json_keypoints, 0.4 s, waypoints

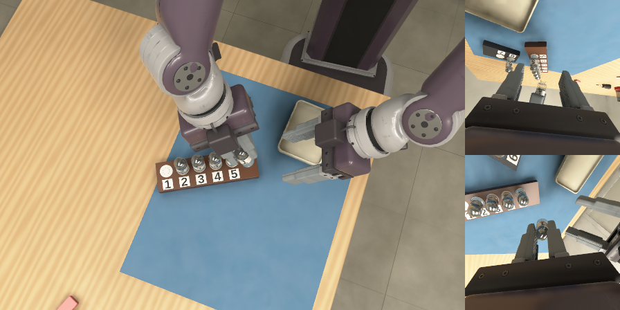R 507 -219 134, 11 37 -92, -48 83 28, 21. L 489 -137 108, 18 -63 -75, 98 18 8, 61. Camera 690 -184 756, -27 -7 -96, -24 97 -1
{"right": {"points": [493.9, -263.4, 244.5, 516.7, -236.2, 128.1, 497.3, -202.3, 139.4]}, "left": {"points": [467.1, -61.3, 198.3, 528.4, -129.9, 111.3, 449.2, -144.7, 104.7]}}

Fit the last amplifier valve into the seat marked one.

{"right": {"points": [511.7, -298.0, 241.4, 529.6, -276.3, 124.3, 511.3, -268.1, 124.7]}, "left": {"points": [468.7, -100.5, 196.5, 530.2, -155.0, 99.5, 449.2, -176.5, 96.5]}}
